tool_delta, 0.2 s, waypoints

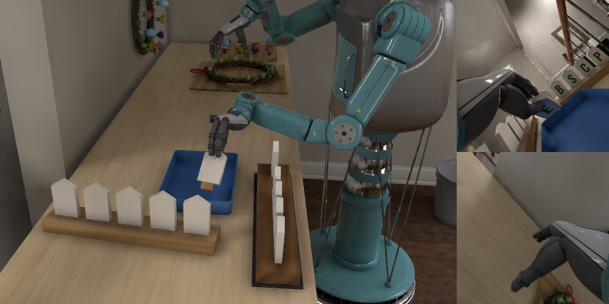R 17 455 1664, 0 100 0, -100 0 -7, 96, tips 15 -12 123, 21 106 124, 4 106 125. L -17 545 1083, -22 64 -73, 18 76 62, 8, tips 15 -35 124, 24 -59 125, 6 -59 125. Base. Camera 658, 1 45 89, 100 -2 0

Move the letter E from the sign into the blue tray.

R500500500 L500502502500500500492t502482493i498508497m500509496 B500500500
